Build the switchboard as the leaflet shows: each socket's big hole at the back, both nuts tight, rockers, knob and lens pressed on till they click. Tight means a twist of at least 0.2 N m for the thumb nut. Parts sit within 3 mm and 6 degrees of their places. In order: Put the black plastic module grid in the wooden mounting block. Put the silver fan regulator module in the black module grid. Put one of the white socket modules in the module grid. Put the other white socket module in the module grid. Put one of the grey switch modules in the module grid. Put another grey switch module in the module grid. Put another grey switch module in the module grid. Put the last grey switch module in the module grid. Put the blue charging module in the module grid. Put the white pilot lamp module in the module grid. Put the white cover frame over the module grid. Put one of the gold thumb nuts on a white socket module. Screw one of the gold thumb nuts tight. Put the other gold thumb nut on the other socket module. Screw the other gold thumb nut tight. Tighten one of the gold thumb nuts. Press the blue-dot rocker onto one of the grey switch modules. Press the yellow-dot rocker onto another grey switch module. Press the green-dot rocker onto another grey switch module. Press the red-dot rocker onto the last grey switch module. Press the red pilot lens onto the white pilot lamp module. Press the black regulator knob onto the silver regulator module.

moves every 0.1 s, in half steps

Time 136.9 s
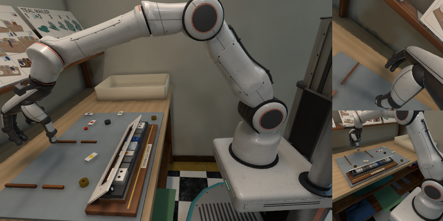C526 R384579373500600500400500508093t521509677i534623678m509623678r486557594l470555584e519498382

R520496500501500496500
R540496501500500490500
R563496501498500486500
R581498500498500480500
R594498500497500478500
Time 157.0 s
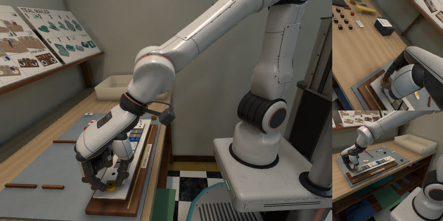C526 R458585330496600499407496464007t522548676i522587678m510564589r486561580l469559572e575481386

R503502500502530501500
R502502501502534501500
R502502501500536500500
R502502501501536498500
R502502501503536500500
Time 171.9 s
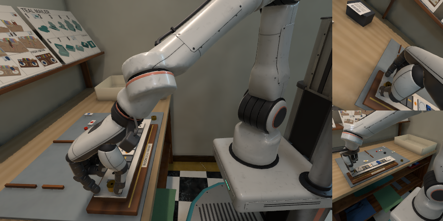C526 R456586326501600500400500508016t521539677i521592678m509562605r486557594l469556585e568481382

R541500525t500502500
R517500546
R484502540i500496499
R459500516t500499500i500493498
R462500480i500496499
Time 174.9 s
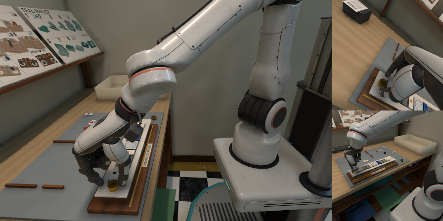C526 R455586331501600500400501508021t518534677i521591678m509562605r486557594l469556585e569481383

R518500461t504508499i500499500
R544498486t503509499
R543498523t501503500
R517500546t500499500i500501500
R482502542
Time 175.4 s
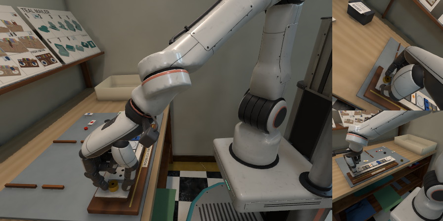C526 R461585329499600500400499507015t522542677i522596679m509562606r486557594l469556585e573481386

R460500519i500494499
R462500480
R482500455
R509500456t502508499
R530500475t503510499i499501500
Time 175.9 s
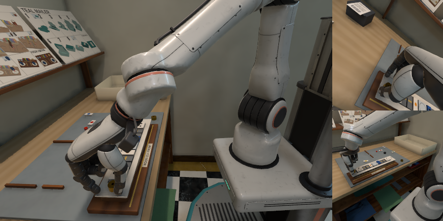C526 R455586326501600500400501508016t521539677i522591678m509562605r486557594l469556585e567481382

R526498493t501504500
R510498500t501500500
Rt500498500i500501500
hold
R503498505
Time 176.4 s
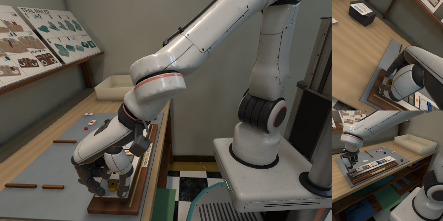C526 R459586325500600500400500508014t522541677i522592678m509562606r486557594l469556585e569481383

R514498531
R517500556
R490500545
R462500519
R462500480i500498500
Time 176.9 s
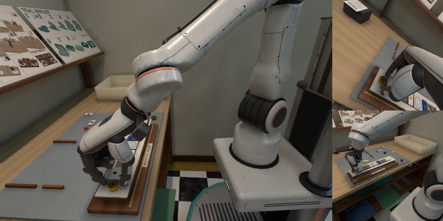C526 R458586333500600500400500508015t522541677i522593678m509562605r486557594l469556585e571481384

R485500455t500502500
R521500460t503508499
R548500487t503509499i499500500
R544500525t501503500
R519500548t500499500
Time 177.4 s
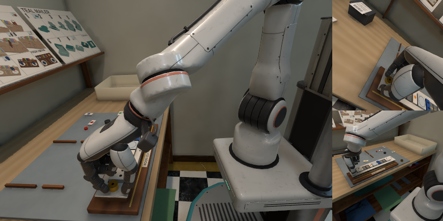C526 R461586328499600500400499508015t522542677i521596679m509562606r486557594l469556585e573481385

R481502544
R455502518i500492498
R458500479
R485500455
R521500460t504508499
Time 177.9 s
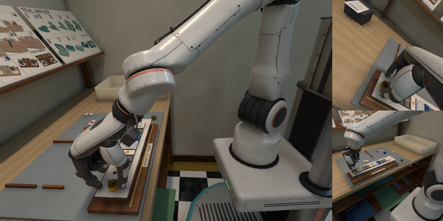C526 R455586328501600500400501508021t519534677i522590677m509562605r486557594l469556585e568481382

R548498487t504510499i500501501
R544498525
R517500546t500501500i500501500
R479502542t499498500
R455502518i499495498
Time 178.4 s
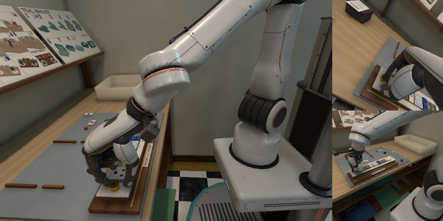C526 R460586333500600500400500508014t522542677i522593678m509562606r486557594l469556585e573481386

R459500481
R483500456
R520500462t504509499i500500501
R547500486t505511499
R546500523
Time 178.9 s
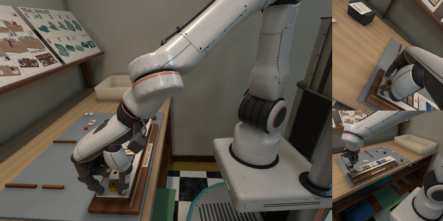C526 R460586326500600500400500508015t521541677i521593678m509562605r486557594l469556585e570481384

R517500546t501500500
R481502541t499498500
R455502518i500494498
R460500479i499497499
R485500455i499500500
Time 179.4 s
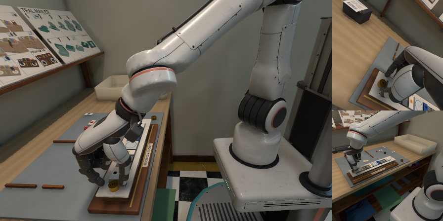C526 R455586331501600500400501508021t518533677i522590678m509562605r486557594l469556585e569481383

R520500462t504509499i500501500
R548500487t505510499
R546500523t502504499i500501500
R519498548t500499500
R479500542
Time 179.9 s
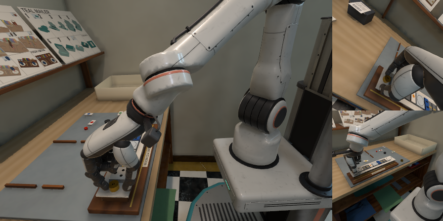C526 R461586329499600500400499507015t522543676i522597679m509562606r486557594l469556585e574481386

R455500518i499493499
R458500479
R485500455
R521500460t504509499
R548500487t504510499i500501500
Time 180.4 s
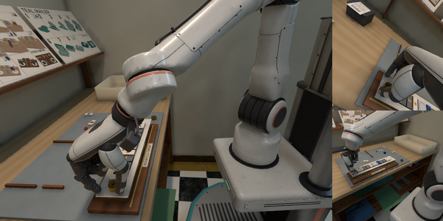C526 R456586327501600500400501508016t521539677i521591678m509562605r486557594l469556585e568481382

R546500523t501503500
R517500546
R481502541t499499500
R455500518i499493499
R458500479i500496500
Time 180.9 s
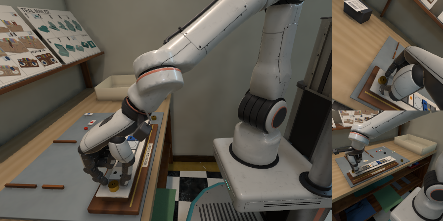C526 R457586333500600500400500508016t521539677i521592678m509562605r486557594l469556585e571481384

R482500455
R511500457t505508499i500499500
R531500476t505510499
R529500492
Rt500501500i499501500
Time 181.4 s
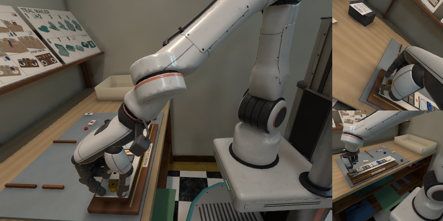C526 R459586325500600500400500508013t522542677i522590678m509562605r486557594l469556585e569481383

Rt499498500
hold
R503500505i500502500
R512500533
R515500555
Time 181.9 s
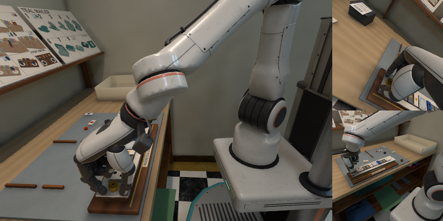C526 R460586328500600500400500508015t521541677i522591678m509562606r486557594l469556585e571481384

R490500545i499502500
R462502519i499497499
R463500479
R485500455
R522500462t504508499
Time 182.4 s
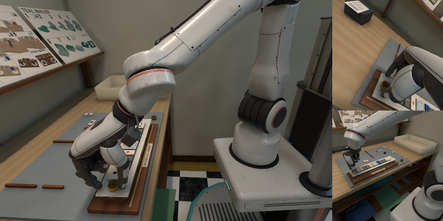C526 R455586330501600500400501508022t518533677i521592678m509562605r486557594l469556585e568481382

R548500487t505509499
R544500525t502504499
R517500546t499500500i500499500
R481502541t499499500
R455502518i500492499
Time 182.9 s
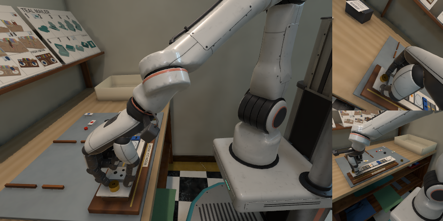C526 R460586333500600500400500508014t521542676i521594678m509562605r486557594l469556585e574481386

R459500481t500499500
R483500456
R520500462t503508499
R548500487t504510499
R546500523t501503500i499500500
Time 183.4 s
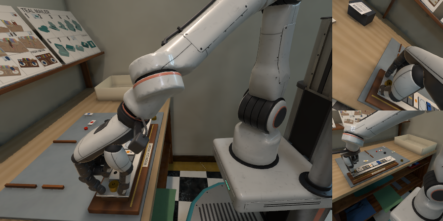C526 R460586327500600500400500508013t521541676i521590678m509562605r486557594l469556585e571481384

R518500545i499501500
R479502542t500499500
R455502518i500494499
R459500481
R482500455
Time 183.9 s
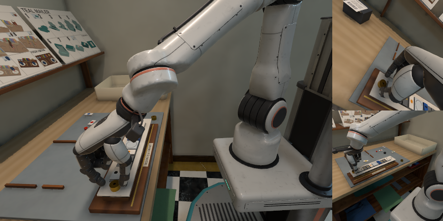C526 R456586331501600500400501508022t517533677i522590678m509562605r486557594l469556585e569481383

R518500461t504509499
R548500484t506513498i499501500
R546500523t501504500
R520500546t500499500i500501500
R479502542
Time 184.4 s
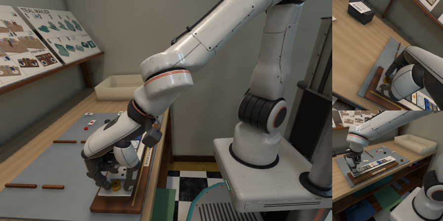C526 R462586330500600500400500507015t522542677i521595679m509562606r486557594l469556585e574481386

R454500520
R458500479
R480500454
R509500456500500503500t506512499
R530500475t507515499
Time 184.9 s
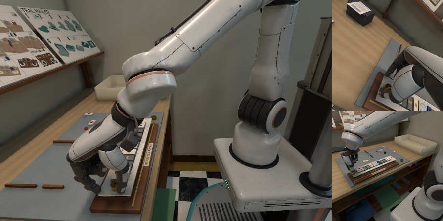C526 R455586327501600500400501508022t519533677i522592678m509562605r486557594l469556585e568481382

R529498492t504509499
R514500498t501500500
Rt499497500
Rt498496501
R502498504500498500500
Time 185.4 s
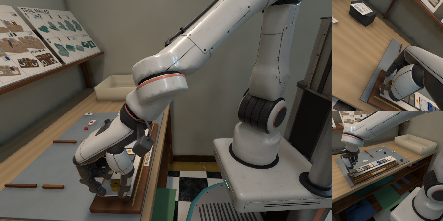C526 R459586325500600500400500508013t522542676i522592678m509562605r486557594l469556585e570481383

R503500525498486499500t499499500
R505500542498474499500
R504502537500470500500
R503502515500468500500
R502504504500468500500
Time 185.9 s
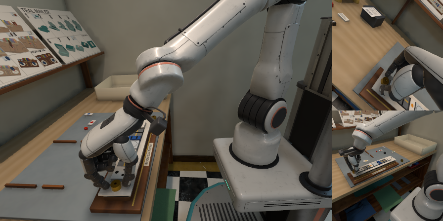C526 R460586331500600500401500485015t521541677i522592678m509562605r486557594l469556585e575481386

R500504503500472500500
R502504501500484500500
R502504501498494499500i499501500
hold
hold
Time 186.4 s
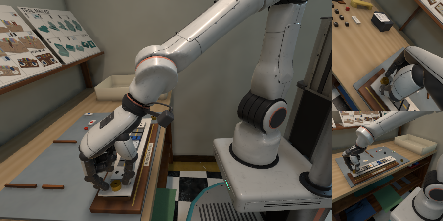C526 R460586331500600500404500472014t521541677i521592678m509562605r486557594l469556585e576481386

R502502501t500502500i500498500
R502498501t500505500i500496500
hold
Rt500504500i501495500
Rt500499500i500495500
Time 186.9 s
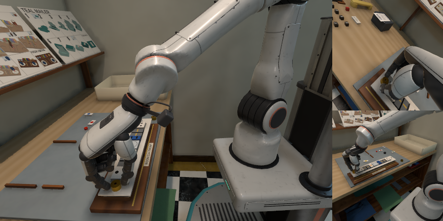C526 R460586331500600500404500472009t521545677i522589678m509562605r486557594l469556585e576481386

Rt501505499i501495499m500500499r500500499l501500499
Rt501515496i502487496m500500496r500500496l501500497
R502500501500502500500t502524492i503479492m500499495l501501496
R502500501500516500500t503524492i504478492m500500495r500500496l501501496
R502498501500532500500t503525492i504477492m500500495r500500496l501501496
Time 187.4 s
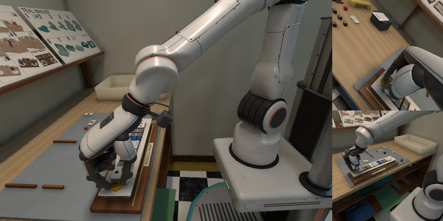C526 R460586331500600500403500476006t520547676i522586678m509561600r486557590l470557581e576481387

R502498501500540500500m500500496r500501496
R502500501501546498500i503476491m500500496r500501496l500501497
R502500501503552500500t506524492m500500496r500501496l500501497
R502498504503554500500t508524492m500500496r500501496l500501497
R502498504502554501500t509525492m500500496r500501496l500501497
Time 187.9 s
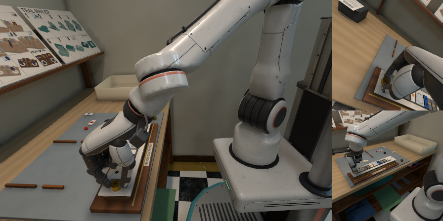C526 R460586331500600499401500516006t518547676i522587678m509562594r486558584l469558576e571481384

R502500501501552498500
R502500501501544498500m500501497r499502498l500501498
R502498501501524498500
R503498502501508498500
Ri504477492m500501499r500501499
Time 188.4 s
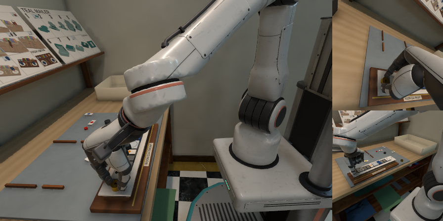C526 R460586331500600500413500549006t519547676i522587678m509563589r485560580l469560573e565481379

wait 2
Rt504515496i501486496
Rt501502499i500497499
Rt500499500i500501500
Rt500499500i500501500
Rt500498500i499501500
Rt500498500i499502500
Rt500497500i500503500
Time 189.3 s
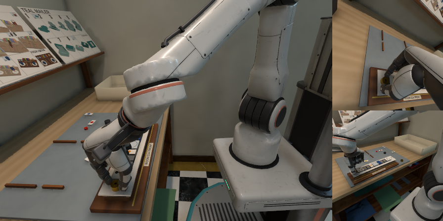C526 R460586331500600500413500549011t519544676i523590679m509564589r486561580l469560572e565481379

Ri500503499
hold
Rt501499500m500499503r500499502l500499502
R499500502500486500500i499499500m500499508l500500504
R499500502500452500500t501499500m500499508r500498508l500498505
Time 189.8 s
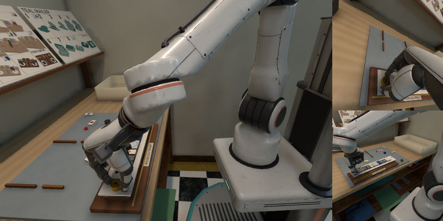C526 R460586331500600500411500546015t520542676i522593677m510563593r486560581l468559575e566481380

R500498503500426500500t501499500m500500504r500499506
R503498502499432502500t502502500m499500509r500498510l502497508
R503498502496448502500t501500500l502497505
R502498501497460500500m499500507r500499504l501498504
R500498503497462500500r500500501l500500502
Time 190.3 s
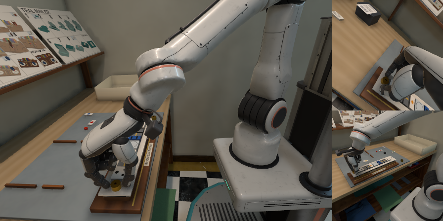C526 R460586331501600501400501496014t521542676i522592678m509562604r486557593l470555583e574481386

R500498503497462500500i499500501m500500501
R499498504499470502500
hold
R500500500497498500500
hold
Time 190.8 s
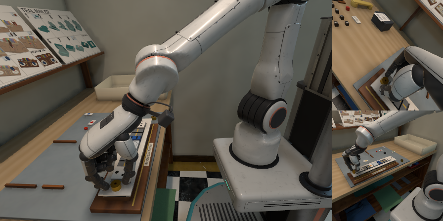C526 R460586331500600500404500471015t521541676i521592679m509562605r486557594l469556585e576481387

hold
Rt500504500i501493499
hold
Rt500504500i501493500
Rt500499500i500499500
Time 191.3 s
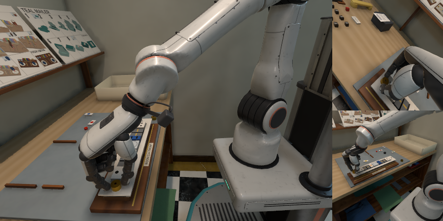C526 R460586331500600500404500472010t521544677i522588679m509562605r486557594l469556585e576481387

Rt501509498i501491497m500500498r500500498l501500498
Rt502518494i503482493m500499495r500500496l501501496
Rt502524492i504476491m500499495r500500496
Rm500500495r500500496l501501496
R502498501500508500500t503523493i504476492m500500495r500500496l501501497
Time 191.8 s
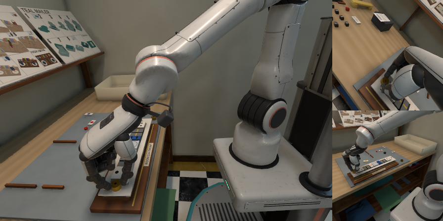C526 R460586331500600500404500472007t521546676i522586678m509562599r486557588l470557579e576481387

R503498502500524500500m500500496r500501496l501501497
R503498502500536500500m500500496r500501496l500501497
R502500501501546498500i503476491m500500496r500501496l500500497
R500500503501550498500m500500496r500501496l500501497
R502500504503554500500t507522493m500501496r499501497l500501497
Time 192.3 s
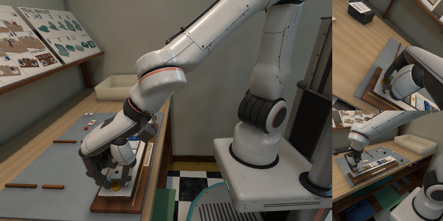C526 R460586331500600499400500510006t517546676i523586678m509562592r486558582l470558574e573481386

R502498504503554500500
R503500502503554500500t508522493m500502498r499502498l500501498
R503500500501552498500
R503500500501534498500
R502500501501514498500
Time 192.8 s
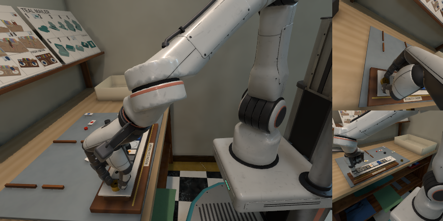C526 R460586331500600499413500549006t516547675i523585678m509564590r485560580l469560572e566481380

Rt511522493m500500499r500501499
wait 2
R504500501t507514497i501486496
Rt501502499i500498499
Rt500499500i500501500
Rt500498500i500501500
Rt500498500i500501500
